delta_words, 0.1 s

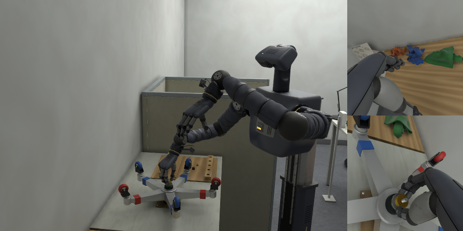R -24 792 1643, 1 100 -1, -69 0 -73, 21, tips 14 28 124, 24 64 126, 6 64 126, -10 42 56, -22 42 51. L 73 393 1205, 0 100 0, 90 0 43, 96, tips 15 12 123, 21 -106 124, 4 -106 125, -13 -107 122, -28 -104 102. Base. Camera 1672, 0 26 97, 100 0 0

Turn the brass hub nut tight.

R right 1 down 1 tipaway 1 cw 27 close 15t503520494i498489496m500489496r499501499l501499501 L right 1 tipaway 0 B500500500
